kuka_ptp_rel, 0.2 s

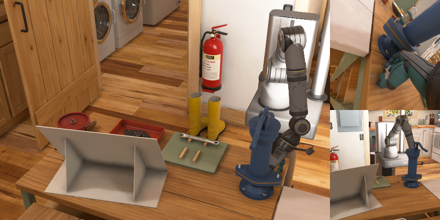R joints -14 32 13 130 87 -38 -37, 412 76 -3, -4 -4 -100, 83 -56 -1, 11, tips 15 23 90, 15 56 91, 5 37 63. Torso joints 565. Base. Camera 1646 207 1035, -77 -36 -53, -41 91 -2

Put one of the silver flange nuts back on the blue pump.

GRIP(5.5)
SET_thumb({thumb_x 0.3, thumb_y 6.0, thumb_z -0.6})
SET_index({index_x 0.0, index_y -4.4, index_z 0.1})
